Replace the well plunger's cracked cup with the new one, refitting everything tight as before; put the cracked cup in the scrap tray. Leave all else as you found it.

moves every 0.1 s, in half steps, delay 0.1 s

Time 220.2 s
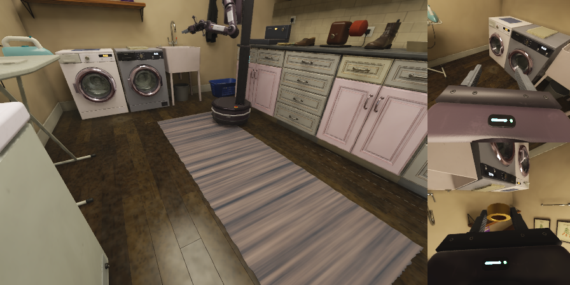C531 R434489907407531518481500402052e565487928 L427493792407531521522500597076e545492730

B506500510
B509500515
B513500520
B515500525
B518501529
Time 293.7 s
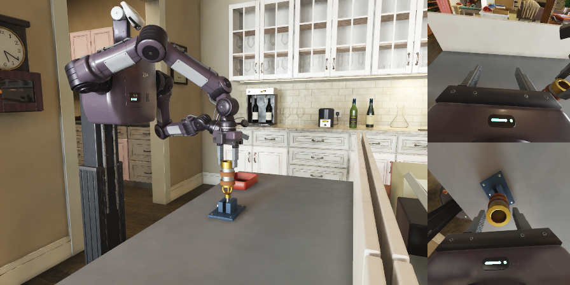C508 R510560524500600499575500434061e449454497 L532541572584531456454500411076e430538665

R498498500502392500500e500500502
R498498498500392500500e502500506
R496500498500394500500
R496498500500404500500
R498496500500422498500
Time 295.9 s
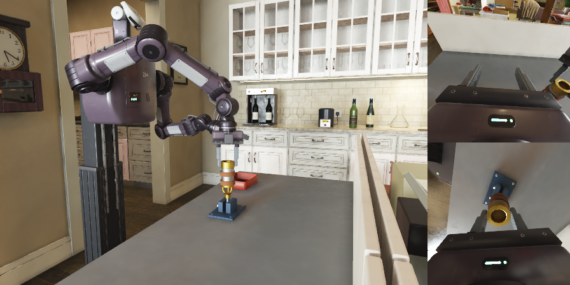C508 R510560524500600500600500497050e449454496 L532541572584531456454500411076e429538665

R498498500500604498500
R498498500500602498500
R498498500500602498500
R498498500500602498500
R498498500500602498500
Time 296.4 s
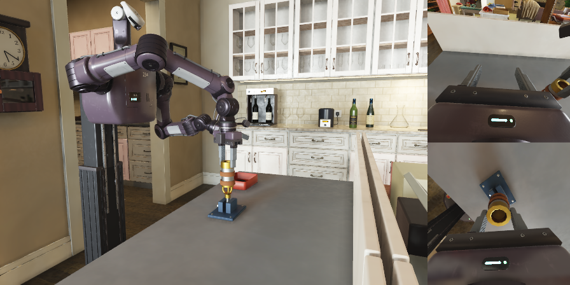C508 R510560524500600500544500410050e449464491 L532541572584531456454500411076e429537665

R498498500500600498500e502522496
R498498500500590498500e500508498
R498498500500574498500e502502504
R498498500500542500500
hold
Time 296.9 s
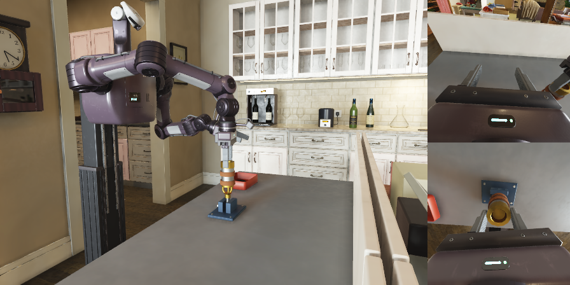C508 R510560524500600500464500407050e449467490 L532541572584531456454500411076e430538665

R498498500500502500500
hold
R498498500500502500500
R498498500500512500500
R498498500500522498500
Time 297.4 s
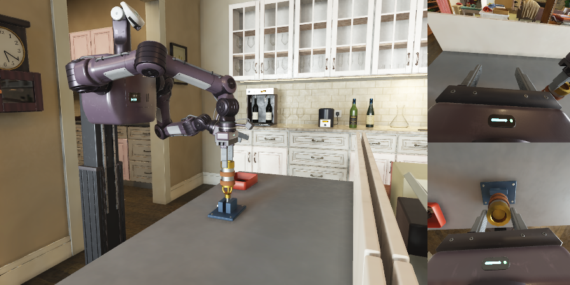C508 R510560524500600500461500408050e449467490 L532541572584531456454500411076e430538665

R498498500500528498500e502496504
R498498500500530500500e502488508
R498498500500528500500
R498498500500528500500
R498498500500530500500
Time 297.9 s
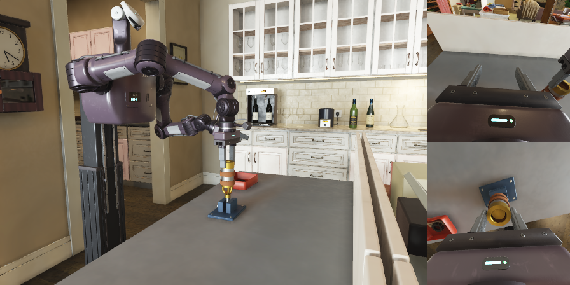C508 R510560524500600500437500422050e449467490 L532541572584531456454500411076e429538665

R498498500500530500500
R498498498500530500500e502500504
R498498498500528500500e502490508
R498498498500528500500
R498498498500530500500
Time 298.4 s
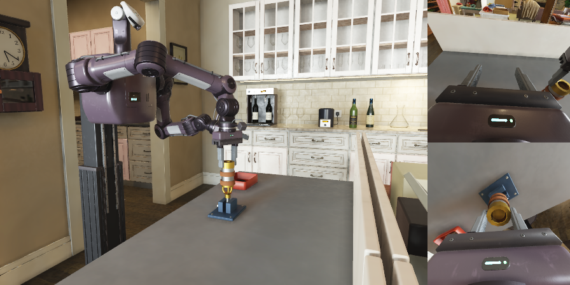C508 R510560524500600500418500443050e449466490 L532541572584531456454500411076e430538665

R498498498500530500500
R498498498500530500500e502500504
R498498498500528500500e502488508
R498498498500526500500
R498498498500522500500
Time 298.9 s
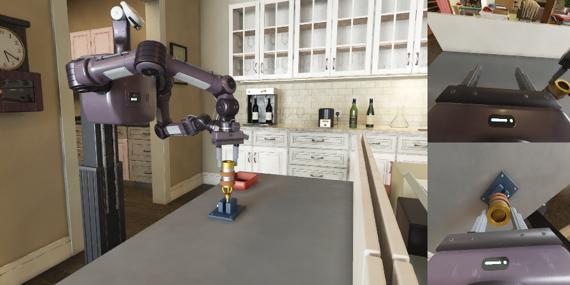C508 R510560524500600500405500468050e449466490 L532541572584531456454500411076e430538665

R498498498500514500500
R498498498500510500500
R498498498500510500500
R498498498500510500500
R498498498500510500500
